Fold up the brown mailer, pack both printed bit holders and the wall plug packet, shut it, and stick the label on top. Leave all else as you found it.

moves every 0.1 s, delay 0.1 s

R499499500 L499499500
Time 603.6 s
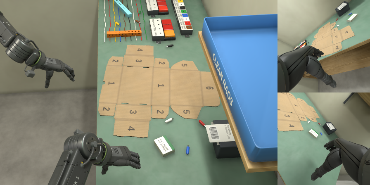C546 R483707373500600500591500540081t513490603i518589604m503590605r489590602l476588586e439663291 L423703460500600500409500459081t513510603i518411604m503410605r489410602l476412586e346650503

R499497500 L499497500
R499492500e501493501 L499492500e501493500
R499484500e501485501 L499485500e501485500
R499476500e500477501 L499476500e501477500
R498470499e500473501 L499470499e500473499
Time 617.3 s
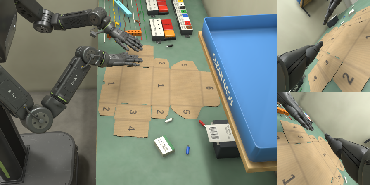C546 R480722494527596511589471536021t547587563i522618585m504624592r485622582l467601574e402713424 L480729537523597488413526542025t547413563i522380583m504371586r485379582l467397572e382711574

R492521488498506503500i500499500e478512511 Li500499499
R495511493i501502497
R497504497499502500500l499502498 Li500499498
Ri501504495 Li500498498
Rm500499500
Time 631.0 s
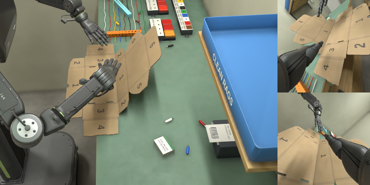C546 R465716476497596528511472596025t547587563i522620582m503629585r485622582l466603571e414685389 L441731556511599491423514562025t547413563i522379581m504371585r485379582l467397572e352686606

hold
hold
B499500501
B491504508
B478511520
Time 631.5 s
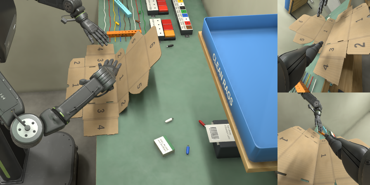C546 R465717477497596528510472596025t547587563i522620582m503629585r485622582l466603571e413685390 L440731557510599491422514561025t547413563i522379581m504371585r485379582l467397572e350687607

B466517531
L493498503 B463518534
B470515528
B485508514
hold
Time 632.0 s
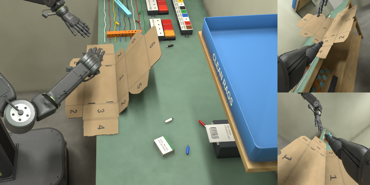C546 R447715496495596527501473596025t547587563i522620582m503629585r485622582l466603571e407685403 L414731573512599492417515554025t547413563i522379581m504371585r485379582l467397572e323687612

hold
hold
hold
hold
hold
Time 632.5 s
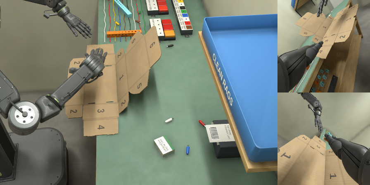C546 R449716494495596528501472596025t547587563i522620582m503629585r485622582l466603571e407685402 L417731571511599492417514554025t547413563i522379581m504371585r485379582l467397572e324686612

hold
hold
hold
hold
hold
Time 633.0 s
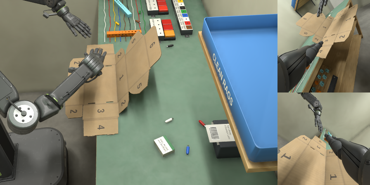C546 R450717494494596528501472596025t547587563i522620582m503629585r485622582l466603571e407685402 L417731571511599492417514554025t547413563i522379581m504371585r485379582l467397572e324687612

Rt502499500i500499501
Rt515486508i499493507m500496504r500499501
Rt519462523i497486513m500485512r501492508l502498503
Rt503438537i496474520m500471518r503482515l504494507
Rt468423535i497480514m500473514r503476516l507489511
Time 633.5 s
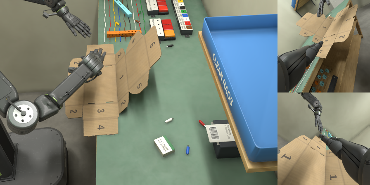C546 R450717494494596528501472596042t564556583i520607594m504614597r486614589l468601574e407685402 L417731571511599492417514554025t547413563i522379581m504371585r485379582l467397572e324687612

Rt453438522i498484509m500478509r503481511l508489510
Rt459461507i499491504m500486503r502486506
Rt478479498r501491503
Rt490490497l501496503
R506502495499501500500 L492504494499500499500
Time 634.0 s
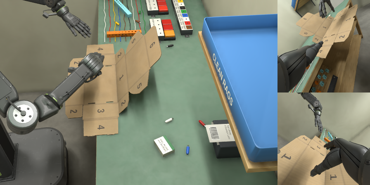C546 R450717494494596528501472596081t515491604i518588604m504590605r490591602l475590584e407685402 L417731571511599492417514554025t547413563i522379581m504371585r485379582l467397572e324687612

R520508487497504500500 L478514481498500496500
R528517482493506500500 L464523469496500493500
R526527483489506500500 L456529462495499492500
R516535489486504500500 L459535465495499492500
R508540496484502500500 L469542474495500493500
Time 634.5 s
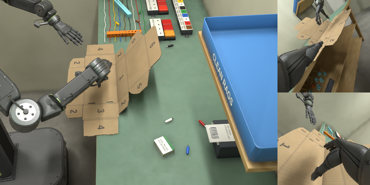C546 R459725488495598517507483598081t513489603i518588605m504590605r490590602l476588586e409685405 L405740559520597487418524552025t547413563i522379581m504371585r485379582l467397572e310690605

R503539500485501501500 L481549482496500494500
R500532501489500501500 L489552486496500495500
R500524501494500500500 L494546479497500496500
R499517500 L498529462
R498513499 L501513444e489542441
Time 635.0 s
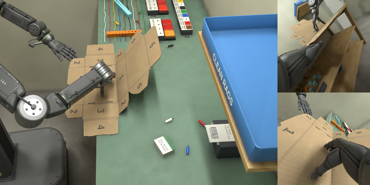C546 R460738488495600503508497600081t513489603i518588605m504590605r490590602l476588586e411688410 L400760550527595482420533551025t547413563i522379581m504371585r485379582l467397572e308697597

L503502434
R498506498499500500500 L505499432
L506498433
L506498434
L505498433
